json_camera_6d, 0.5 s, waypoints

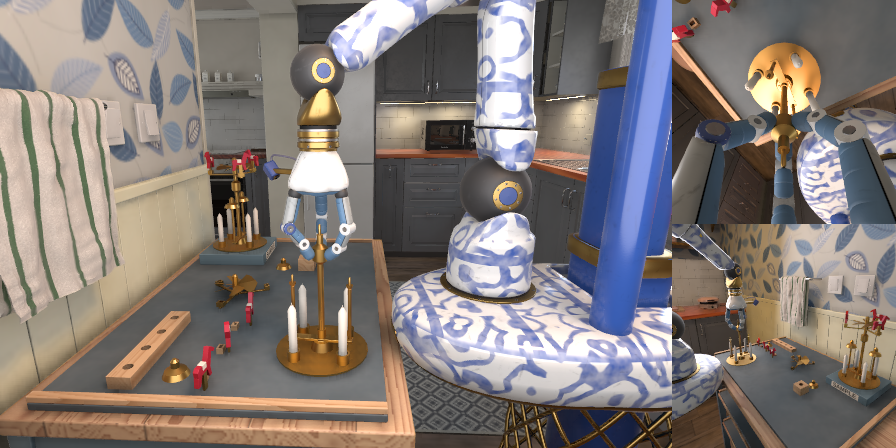R -25 39 609, 0 97 25, 88 -12 46, 18, tips 0 -17 146, 15 9 145, -15 9 145. Camera 1191, -1 -97 -25
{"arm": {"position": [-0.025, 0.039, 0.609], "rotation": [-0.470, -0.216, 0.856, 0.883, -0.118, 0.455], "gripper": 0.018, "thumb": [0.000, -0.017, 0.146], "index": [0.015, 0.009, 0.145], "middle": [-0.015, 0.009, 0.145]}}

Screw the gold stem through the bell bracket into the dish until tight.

{"arm": {"position": [-0.025, 0.038, 0.608], "rotation": [-0.863, -0.123, 0.490, 0.505, -0.210, 0.837], "gripper": 0.025, "thumb": [0.000, -0.020, 0.146], "index": [0.017, 0.010, 0.146], "middle": [-0.018, 0.010, 0.146]}}
